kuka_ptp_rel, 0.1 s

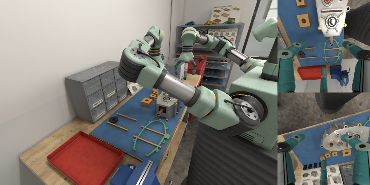R joints 109 23 -79 100 -117 132 145, 439 -75 241, -1 0 -100, 39 92 0, 105, tips 0 -64 146, 51 30 147, -51 30 147. L joints 124 38 -98 100 -104 123 -114, 450 190 265, 0 1 -100, -69 -72 -1, 106, tips 0 64 147, 51 -30 147, -51 -30 147. Torso joints 353. Base. Camera -47 655 567, 72 -51 -47, -60 -80 -6

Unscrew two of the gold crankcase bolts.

R: PTP_REL {A1 -1.13, A2 -2.16, A3 -0.80, A4 -4.39, A5 -1.62, A6 -0.67, A7 3.00}
R: GRIP(87.3)
R: SET_thumb({thumb_x 0.0, thumb_y 2.3, thumb_z 0.2})
R: SET_index({index_x -2.0, index_y -1.9, index_z 0.2})
R: SET_middle({middle_x 2.0, middle_y -1.9, middle_z 0.2})
L: PTP_REL {A1 -1.01, A2 -1.03, A3 0.53, A4 2.36, A5 1.07, A6 -1.81, A7 -6.80}
L: GRIP(88.3)
L: SET_thumb({thumb_x 0.0, thumb_y -2.3, thumb_z 0.0})
L: SET_index({index_x -3.6, index_y 1.9, index_z 0.0})
L: SET_middle({middle_x 3.7, middle_y 1.9, middle_z 0.0})
